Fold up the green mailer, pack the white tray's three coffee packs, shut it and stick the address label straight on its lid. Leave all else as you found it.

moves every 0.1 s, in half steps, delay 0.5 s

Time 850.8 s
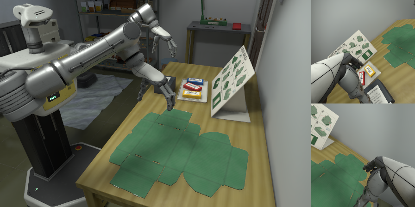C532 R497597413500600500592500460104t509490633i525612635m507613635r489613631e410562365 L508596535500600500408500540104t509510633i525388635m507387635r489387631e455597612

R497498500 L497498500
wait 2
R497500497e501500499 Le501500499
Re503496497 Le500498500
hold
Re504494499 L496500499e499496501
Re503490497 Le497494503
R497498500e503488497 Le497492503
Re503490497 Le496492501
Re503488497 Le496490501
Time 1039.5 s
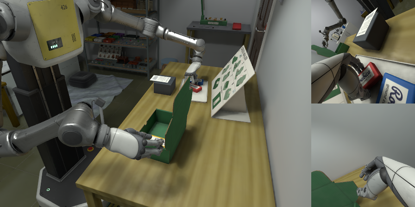C532 R495609375562550560570500428030t515527634i525574636m507573635r489544571e363615377 L557653546522595478570500571053t513485634i526416635m507416635r489456571e487571586

L499492499t500488499r500500497
L497468497t501487499i500508499m500508499r500500497
L494442492500498500500t501487498r500500497e498466525
L482428464500490500500t501487498r500500497
L469430428500484500500t501486498r500499497
L456448402500484500500t501486498r500499497
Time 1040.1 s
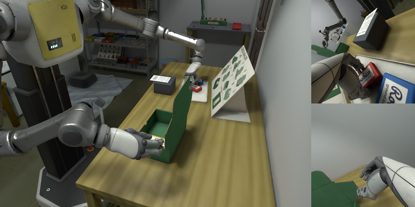C532 R495609375562550560570500428030t515527634i525574636m507573635r489544571e363615377 L557653546522595478570500571050t513483634i525416635m507416635r489456569e487571586

L449468386499486499500t501486498r500499497
L444476382497488500500t501486498e500498500
L442476385497488500500t501486498r500499498
L439472388497488500500t501486498
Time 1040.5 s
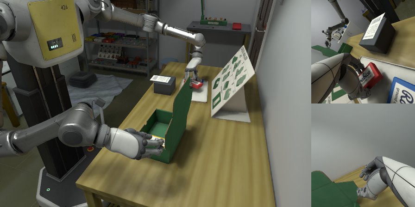C532 R495609375562550560570500429030t515527634i525574636m507573635r489544571e363615377 L555641541523595480567500575050t513483634i526417635m507417635r489456565e484563595

L432470389497490500500t501486498m499507498r499499499
L426466395499492499500t501487498
L423462401499492499500t501486498
L423460401499492501500t501486498
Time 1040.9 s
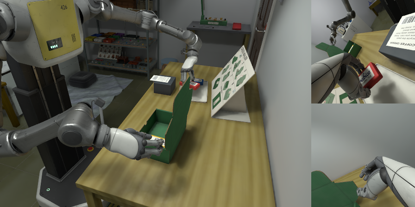C532 R495609374562550560570500428030t515527634i525574636m507573635r489544571e363615377 L544634517525595483558499581050t513483634i526417635m507417635r489455561e483562596

L425464399499492501500t501486498
L436478391497492500500t501486498
L450492382497492500500t501486498
L461506379499492501500t501486498
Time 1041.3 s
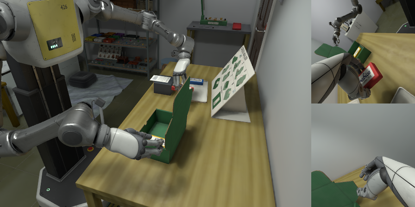C532 R495609375562550560570500428030t515527634i525574636m507573635r489544571e363615377 L529627493527595485552499586050t513484634i526417635m507417635r489454560e485564593

L470516379500492500500t501486498
L476524390499494499500t501486498
L482530410499496499500t501486498
L489520448499496499500t501486498
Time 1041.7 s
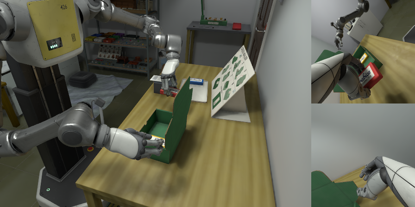C532 R495609375562550560570500428030t515527634i525574636m507573635r489544571e363615377 L515622470528595486546500589050t513483634i526417635m507417635r488454560e491573579

L496506485t501486498
Lt501486498
Lt501486498
Lt501486498
